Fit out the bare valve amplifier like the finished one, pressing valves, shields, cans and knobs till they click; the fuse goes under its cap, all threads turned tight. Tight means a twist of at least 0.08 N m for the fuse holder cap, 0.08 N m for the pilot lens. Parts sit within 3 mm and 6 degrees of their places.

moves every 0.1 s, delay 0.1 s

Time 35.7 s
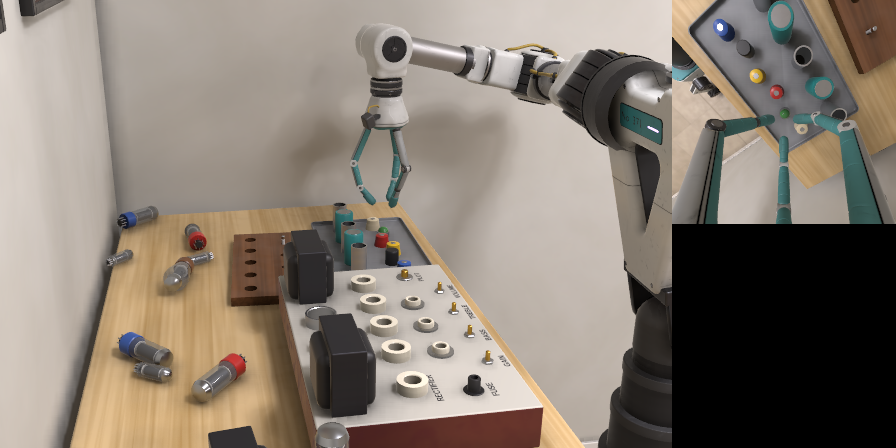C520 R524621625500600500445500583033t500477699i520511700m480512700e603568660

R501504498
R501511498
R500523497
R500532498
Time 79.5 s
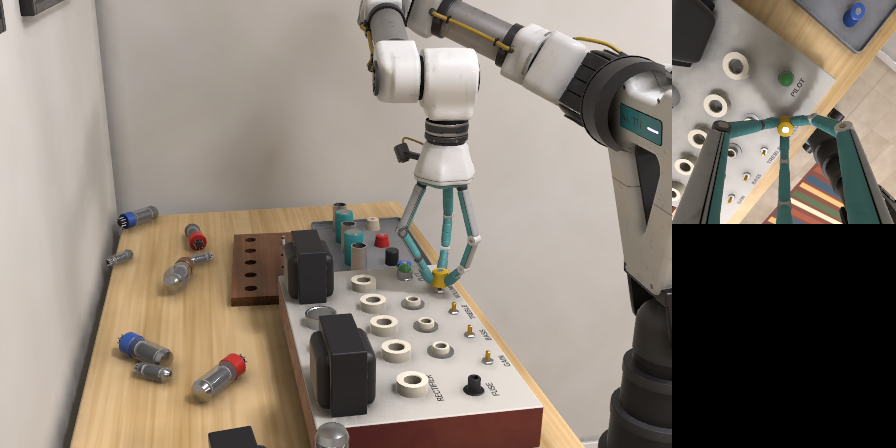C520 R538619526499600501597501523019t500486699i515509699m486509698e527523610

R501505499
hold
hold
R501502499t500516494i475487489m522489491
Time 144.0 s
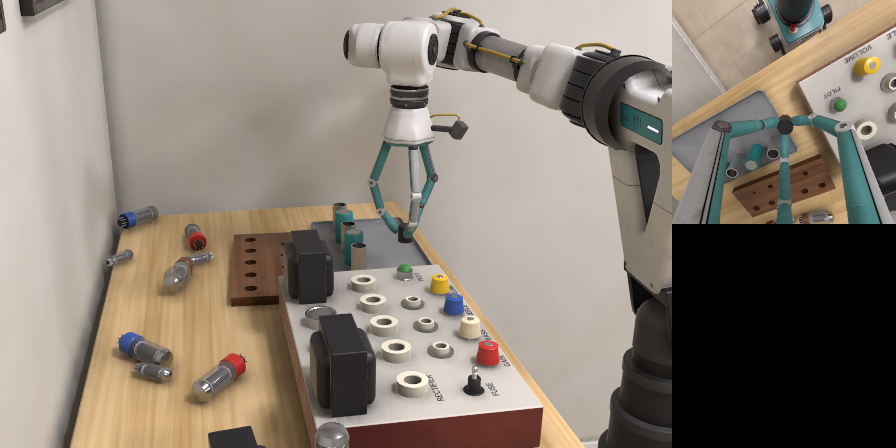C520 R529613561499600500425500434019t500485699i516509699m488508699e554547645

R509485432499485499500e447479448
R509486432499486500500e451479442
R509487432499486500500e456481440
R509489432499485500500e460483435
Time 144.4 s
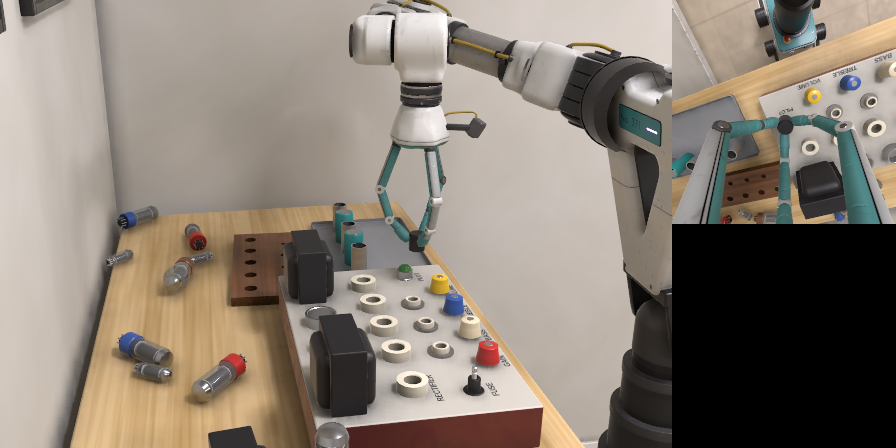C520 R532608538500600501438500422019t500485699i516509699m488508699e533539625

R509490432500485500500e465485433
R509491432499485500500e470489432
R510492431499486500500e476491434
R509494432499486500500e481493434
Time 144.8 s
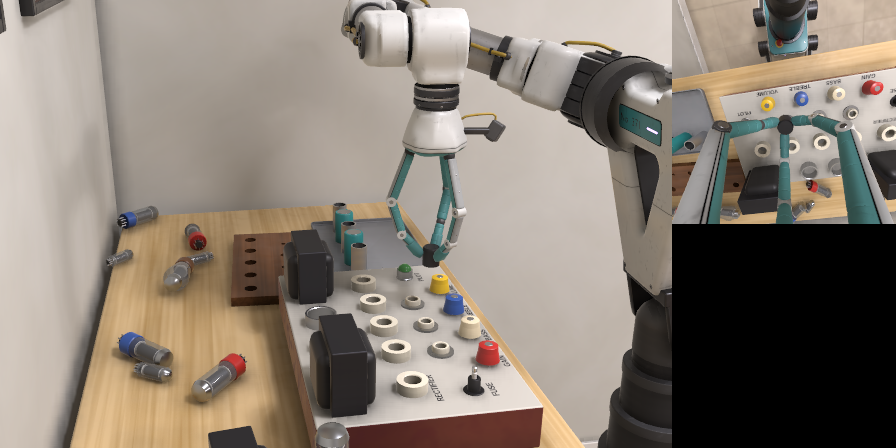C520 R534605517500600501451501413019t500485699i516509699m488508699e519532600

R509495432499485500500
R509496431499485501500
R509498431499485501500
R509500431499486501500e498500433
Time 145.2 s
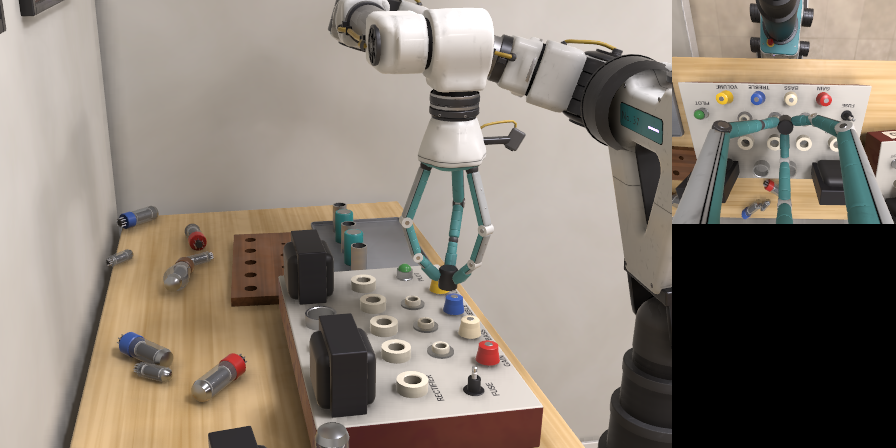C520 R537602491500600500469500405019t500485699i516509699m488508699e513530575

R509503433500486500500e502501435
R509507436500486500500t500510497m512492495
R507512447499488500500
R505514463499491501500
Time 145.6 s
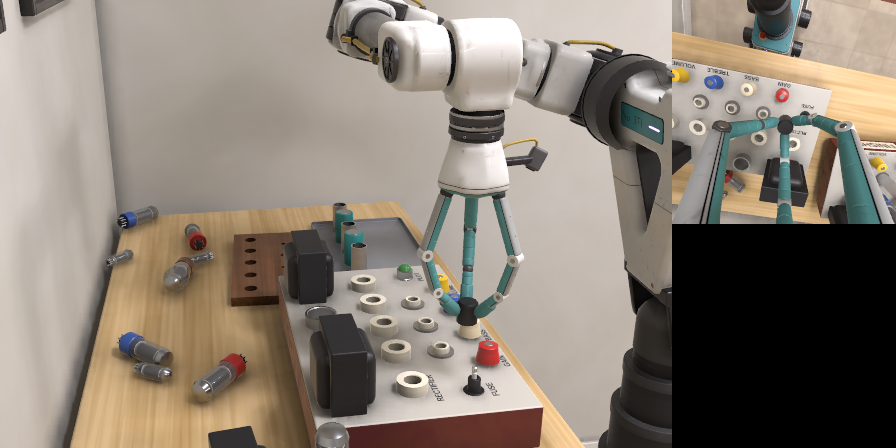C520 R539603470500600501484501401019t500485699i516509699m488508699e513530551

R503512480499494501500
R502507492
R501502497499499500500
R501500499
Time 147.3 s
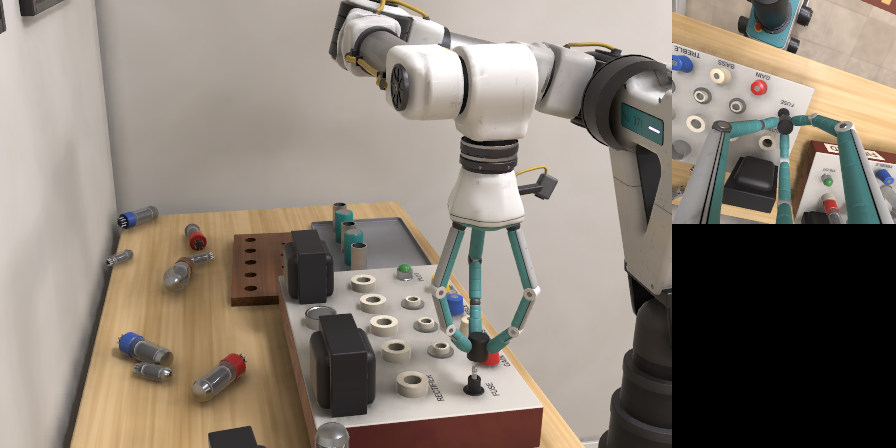C520 R541608458500600500495500400019t500485699i516509699m488508699e514533542

R499508501500500499500t501508498i488491495m509494497
R500509500t501506498i490493496m507495497
R500509499
R501509499i488492496
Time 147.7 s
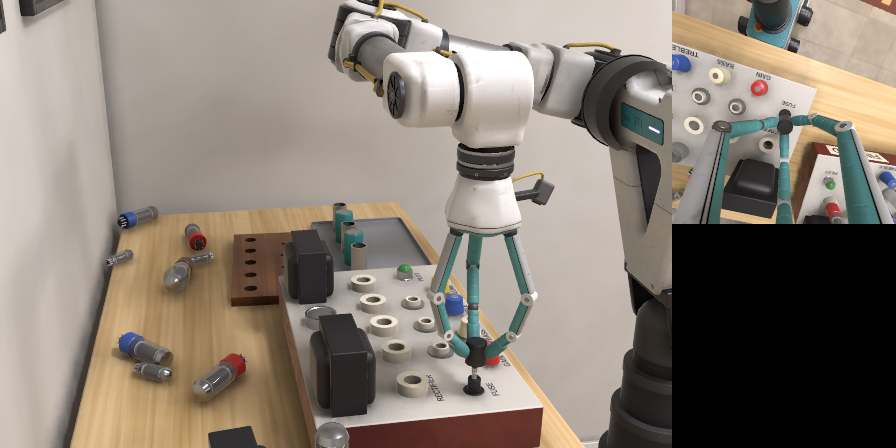C520 R540611458500600500495500400019t500485699i515509699m487508699e513535543

R501510499i489492496m508496498
R501511500
R501510500
hold
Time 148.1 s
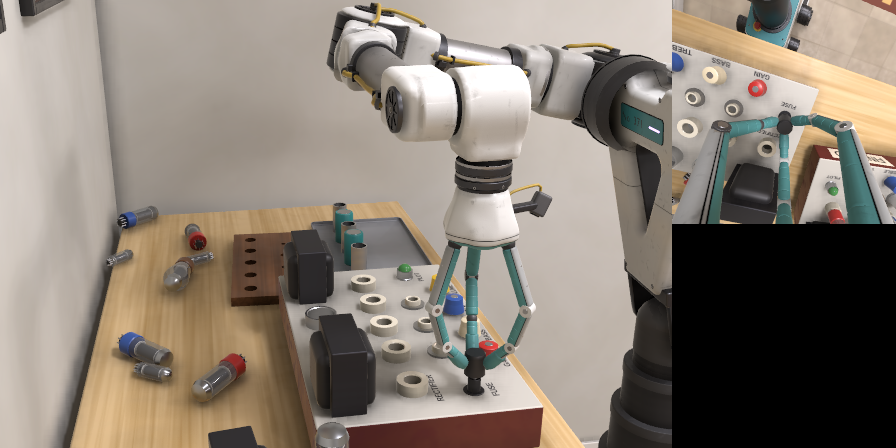C520 R540614458501600500495500400020t500484699i515509699m487508700e513537543

hold
Rt501508498i487491495m509495497
Rt501509498i486490495m511494496
Rt501510497i485489494m512493495
R501500500500504500500t501511497i484489493m513493495
R502500500500523500500t501511496i484488493
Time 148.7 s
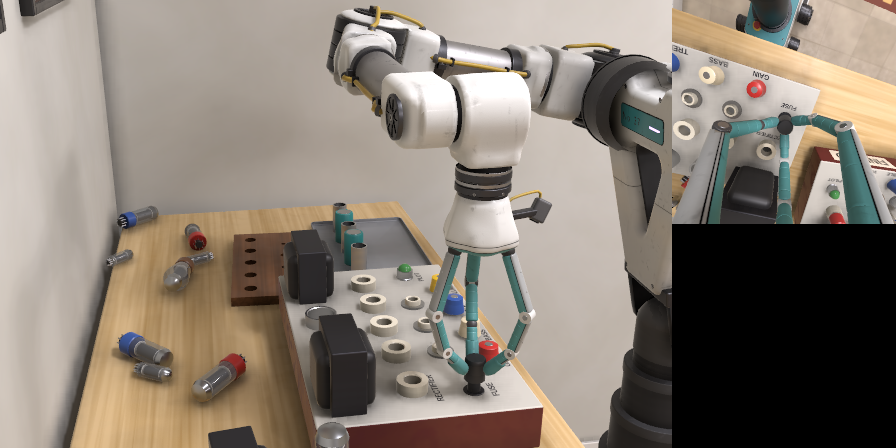C520 R540616458501600500495500400019t500485699i515509699m488508699e513538543

R502500500501544500500m514492495e502491500
R503500500501560500500t501511497
R504500500501566500500t501511497i484489494m513491495
R504501499500567500500e504486499
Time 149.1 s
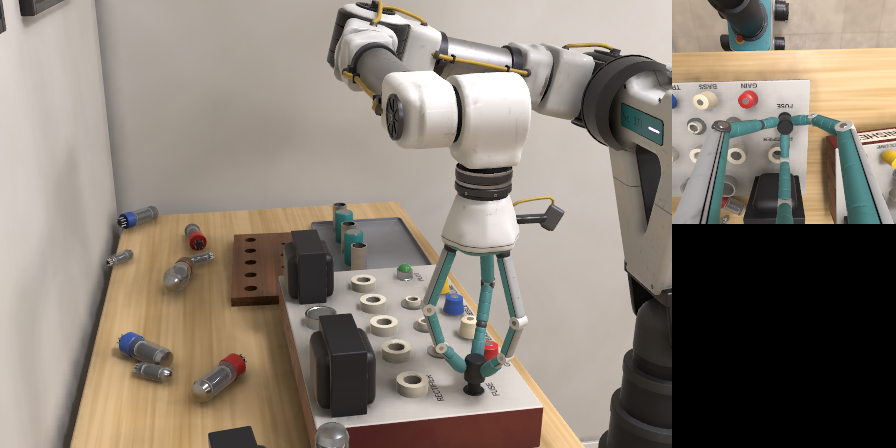C520 R540616458500600500454500411019t500485699i516509699m488509699e513535543

R504500499500568500500
R504500499500568500500
R504500498500568499500
R504501497500568499500e505485499
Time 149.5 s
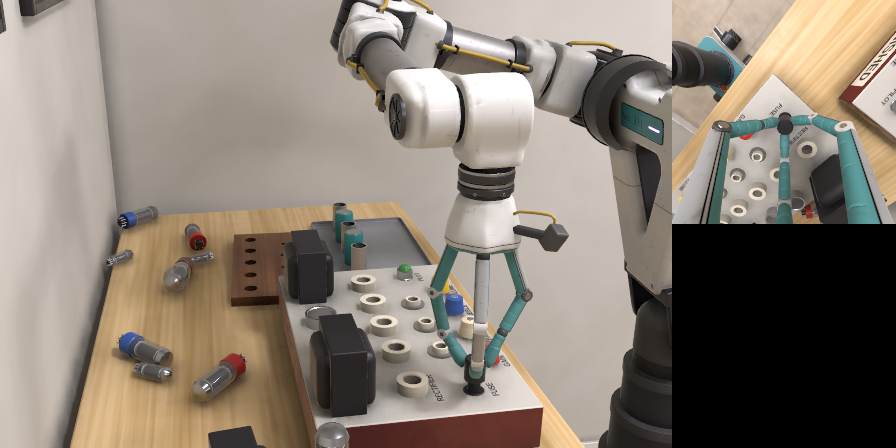C520 R541616458500600500404500472019t500485699i516509699m488508699e515530542

R503500497500568499500e507483497
R503500497500568500500
R503500496500568500500
R502500496500568500500t501510497i483489493
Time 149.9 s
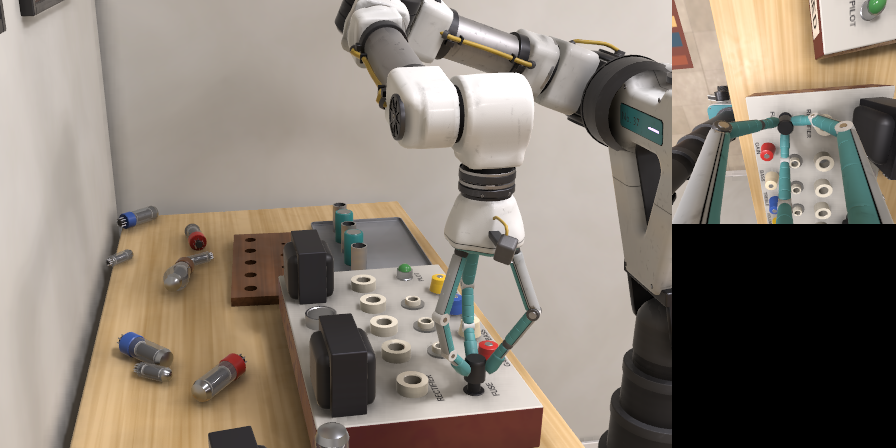C520 R541616458501600500414501551019t500486699i516509699m488509699e517524542

R502500496500568500500e509482496
R501500496500568500500e510481496
R501501496500568500500e512479495
R500500496500568500500e513478495
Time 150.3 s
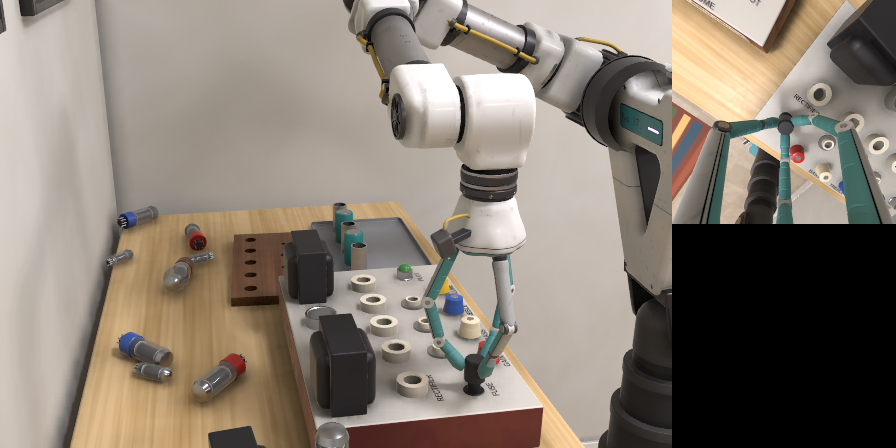C520 R541616458500600500478500598019t500486699i516509699m488509699e520517540

R500500497500568500500e514478495
R499500497500568500500
R499500497499568500500
R499500498499569500500t501510497i482490493m512490495e517477494
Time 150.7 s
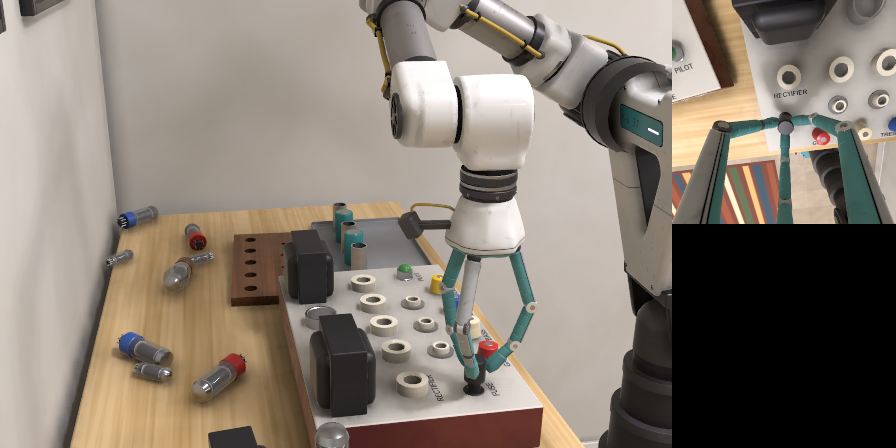C520 R541616457500600500556500583019t500486699i516509699m488509699e525510538

R499500498500569500500
R499500499500568500500
R499501499500564500500
R499500499500545500500
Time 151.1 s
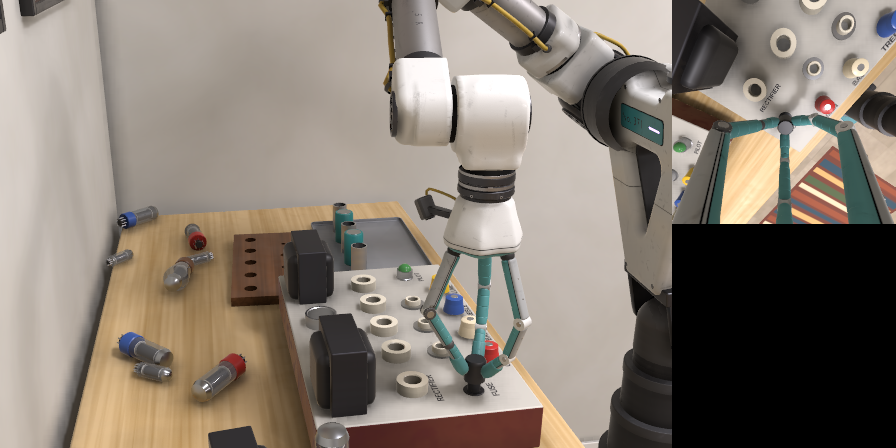C520 R541616457500600500599500515019t500486699i516509699m488508699e532501535

R500500499500524500500
hold
hold
hold
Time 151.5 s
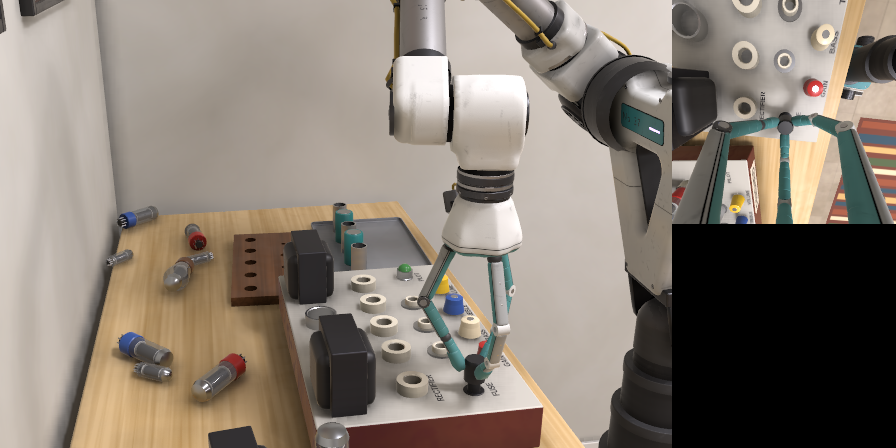C520 R540616457500600500597500475019t500486699i516510699m488508699e536498534

hold
Rt501505499i491495497m506495498
Rt500499500i500500501m500500501
Ri501500500m499500500
Rt500499500i501501500m499501500
Rt500498500i501501499m498501499
Rt500497500i502501500m498501500
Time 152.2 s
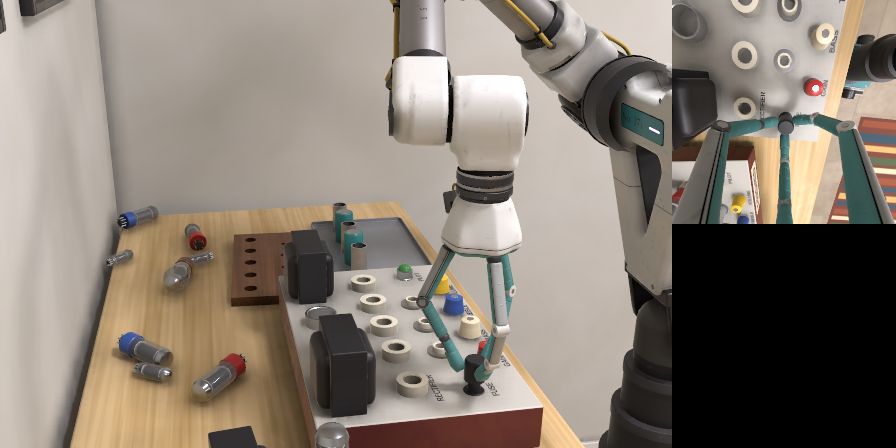C520 R540616457500600500597500475023t500484699i518511699m487509700e536498534

Rt500492500i507503500m492504500
Rt500493500
Rt500495500i503502500m494502500
Rt500498500i499499500
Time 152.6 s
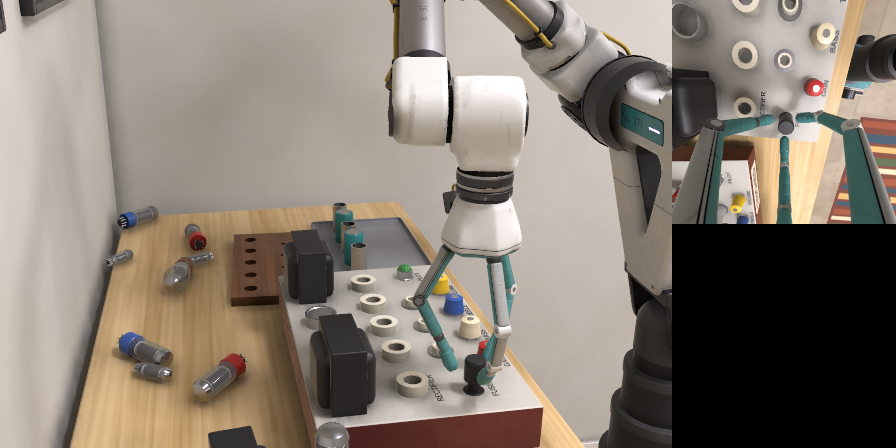C520 R540616457500600500597500475037t500477699i524514699m480513700e536498534

R501499499500487500500i498499500
R502499499500465500500e489512504
R502499498500445500500
R502499498500435500500
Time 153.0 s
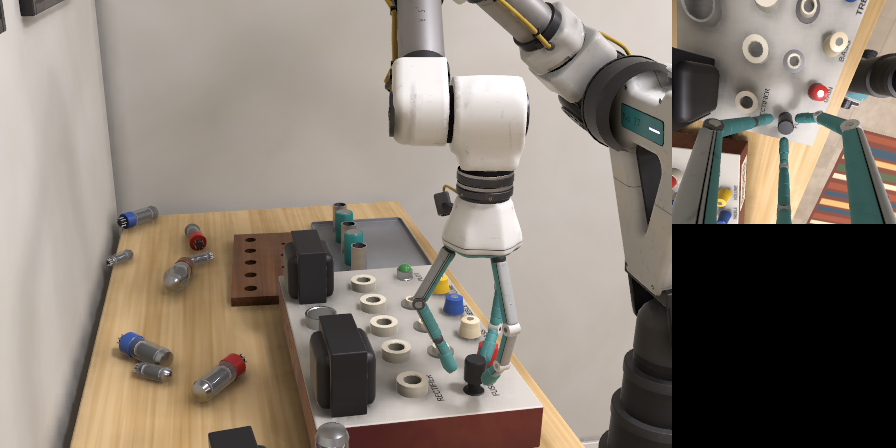C520 R540616457500600500600500499039t500475699i523513699m478513700e534499535

R502499499500431501500
R503499500500430501500
R503499500500430500500e482525506
R502499500500430500500
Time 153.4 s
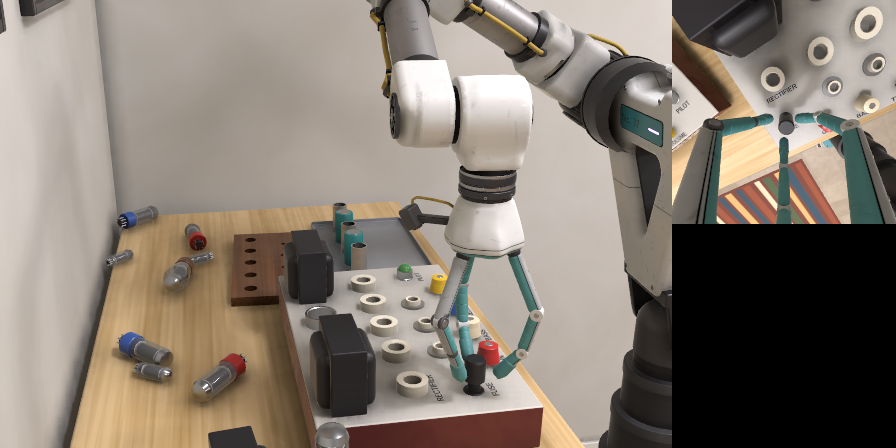C520 R541616457500600500569500573039t500475699i523513699m478513700e527507538

R502499500500430500500
R502499500500430500500
R501499500500430500500e488522504
R501499500500430500500
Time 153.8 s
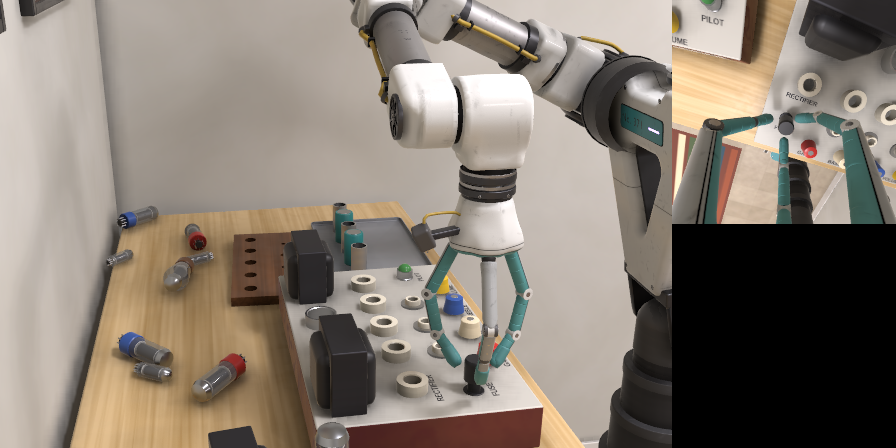C520 R541616457501600500491500600039t500475699i523513699m478513700e521516540

R502499500500430500500
R502499500500430500500
R501499500500430500500e492519502
R501499500500430500500
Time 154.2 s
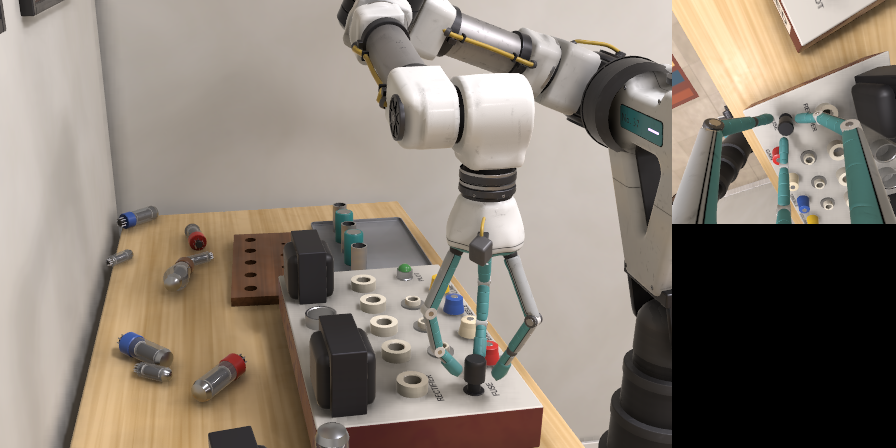C520 R541616457501600500420501560039t500475699i523513699m478513700e518523541

R501499500500429500500
R501499500500429500500
R500499500500430500500e494518501
R501499499500430500500
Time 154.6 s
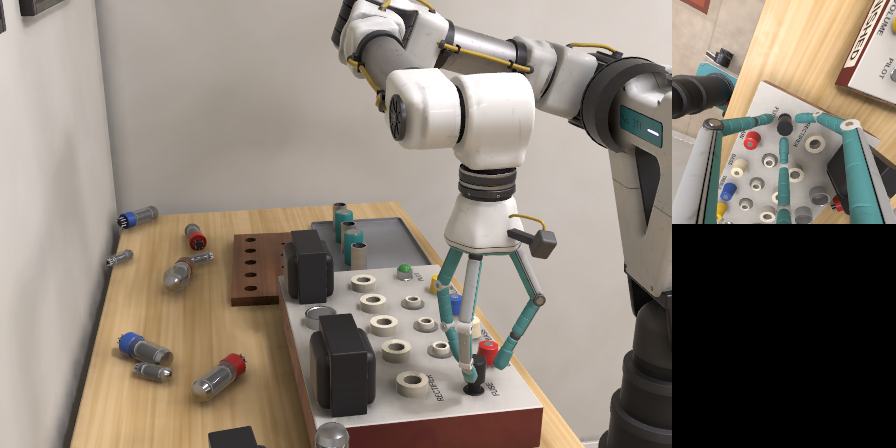C520 R541615458501600500402501479039t500475699i523513699m478513700e515530541

R501500499500442500500
R501500499500465500500
hold
hold
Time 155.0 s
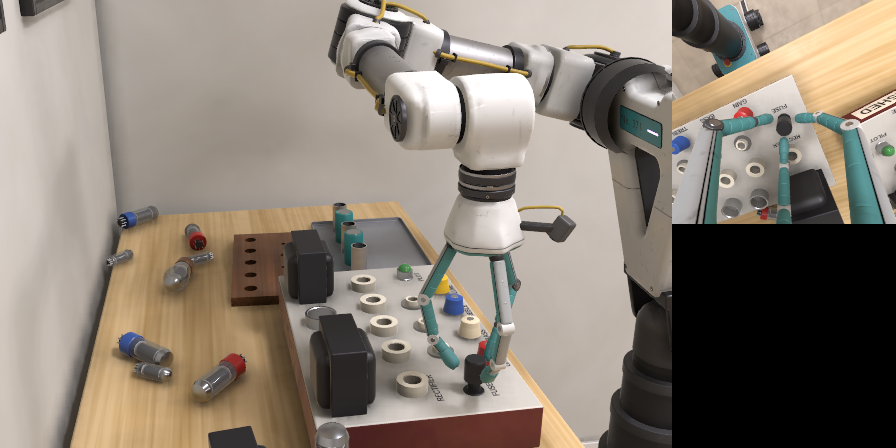C520 R541616458500600500431501427039t500475699i523513699m478513700e514534541

R502499499500499500500
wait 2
R501499500t500502500i498499500m503498500
Rt500504500i496498500m505497500
Rt500504500i496498500
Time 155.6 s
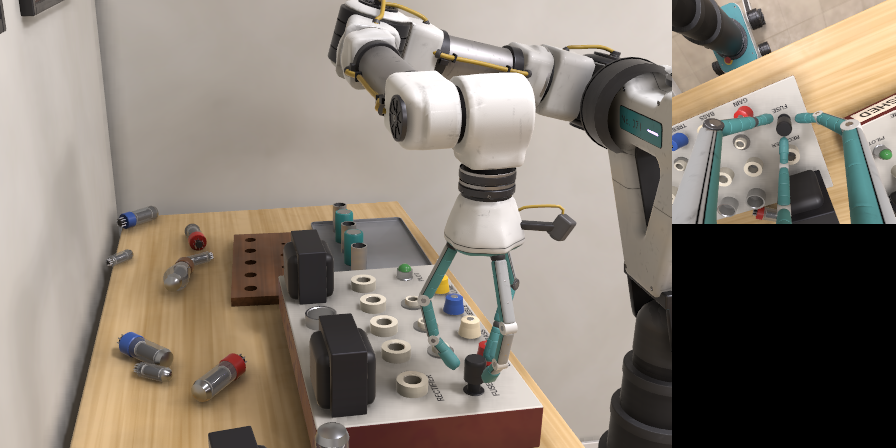C520 R541616458501600500433501426038t500475699i522513699m478512700e514535542

Rt500504500i496498500m505497500
Rt500504500i496498500m505497500
Rt500504500i496498500m505497500
Rt500504500i496498500m500500499
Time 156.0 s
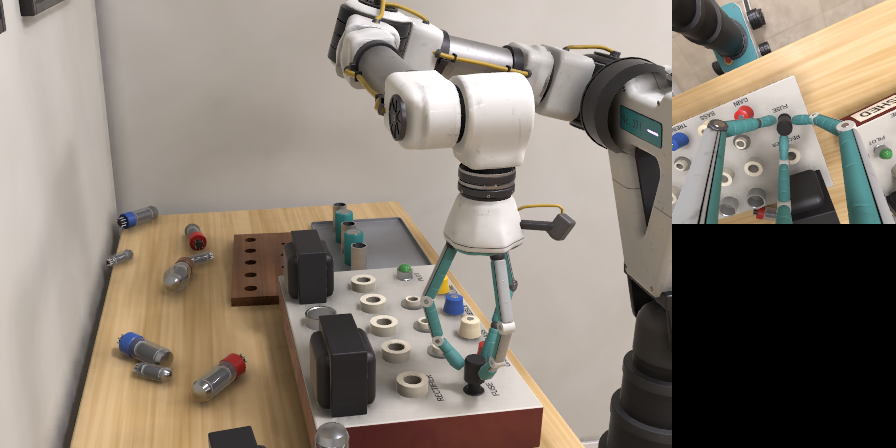C520 R541615458501600500433501426026t500481699i517510699m484509700e514535542

Rt500504500i496498500
Rt500504500i501500500
Rt500502499i496497498m507496498
Rt500506497i490494496m514492496
Rt500509496i486492495m517491495
R502499499500504501500t500507497i489494496m512493496
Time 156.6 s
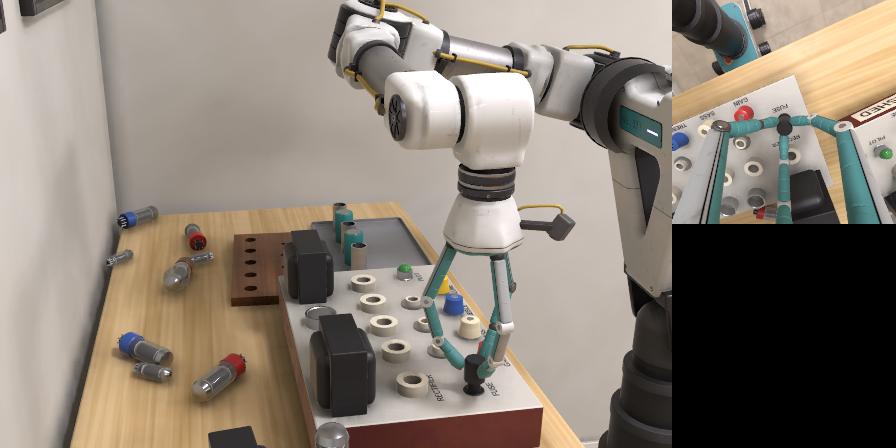C520 R541616458501600500433501426021t500484699i515509699m485509699e514535542

R502499499500523501500t500507498e502494499
R502499498500544500500
R502499498500560500500e504487499
R502499498500566500500
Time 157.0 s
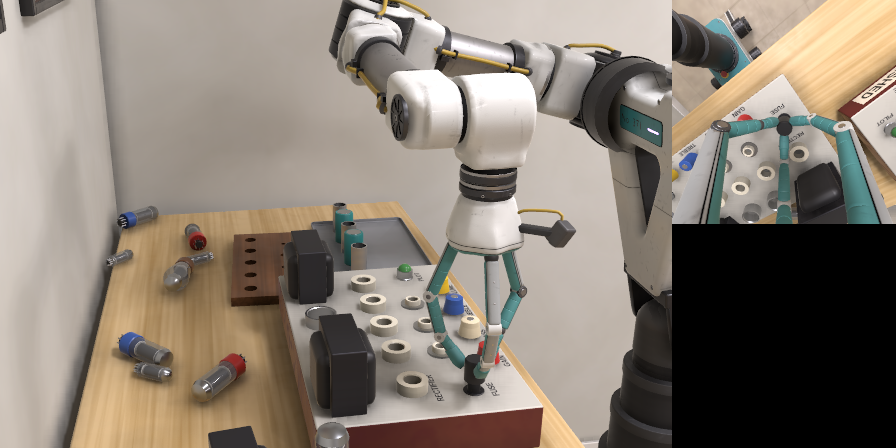C520 R541616458500600500417500443020t500485698i514508699m485509699e514533541

R502499498500567500500t500508498i488494496m513491496e505484500
R501499498500568500500t500509497i486494495m515490494
R501499498500568500500t500510497i484492495m517489494
R501499498500568500500e507481500
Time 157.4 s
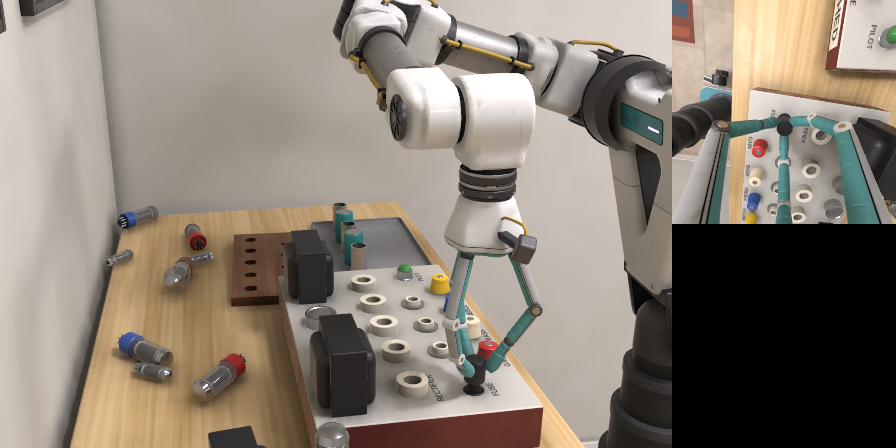C520 R541616458500600500404500529019t500486698i514508699m485509699e516527541

R501499498500568500500t500508498i487494496m515491495
R501499498500568500500t500509497i485493494m516490494
R501499498500568500500t500508498i486494495m515491495
R500499499500568500500t500509497i484493494m516490494
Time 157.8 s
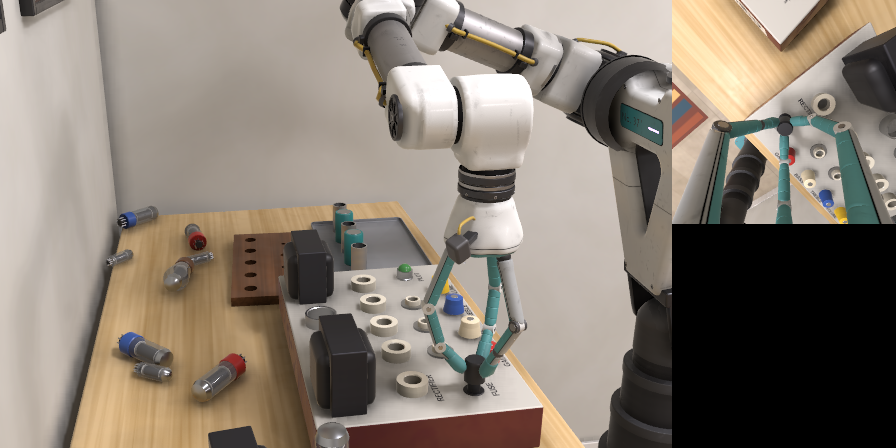C520 R541616457501600500456500590019t500486698i514509699m485509699e519521540

R500499499500568500500i483492494m517489494e512478497
R501499499500568501500
R501499499500568501500t500505499i488496496m512492496
R501499499500568500500t500505498m511492496
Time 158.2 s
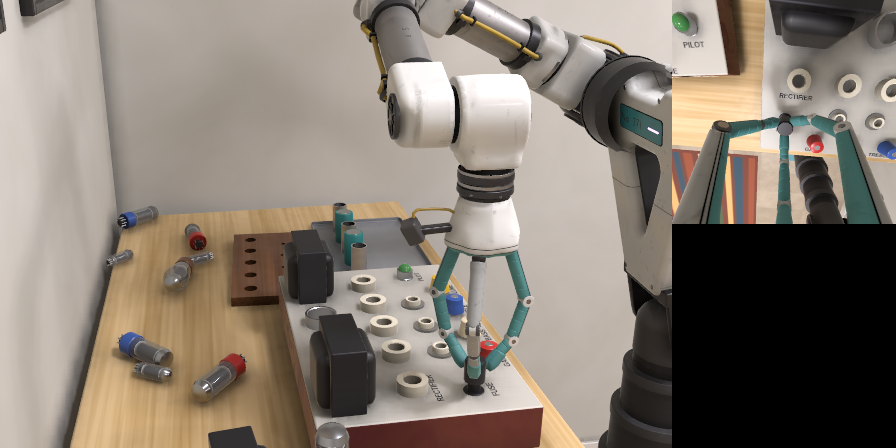C520 R541616457500600500535500594019t500486699i515508699m486509699e523513539

R500499499500568500500t500507498i485495495m512492496
R500499499500568500500t500506498i486496495m510493496e518477493
R501499500500568500500
R501499500500569500500i485496495m511492496
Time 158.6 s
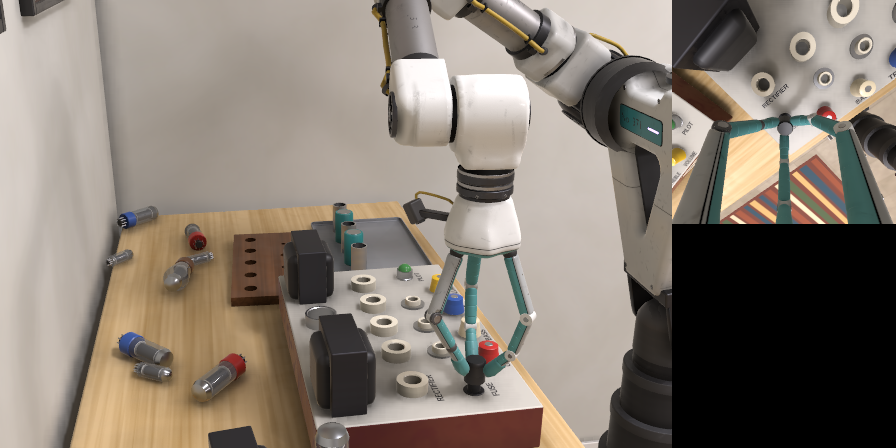C520 R540616457500600500588500547020t500485699i515508699m486509700e528505537

R501499500500568500500t500508497i483495494m513491495
R501499499500568500500t500507498i485496495m512493496
R502499499500568500500i487497496m511494496
R502499499500565500500i486497496m512493496e519484491
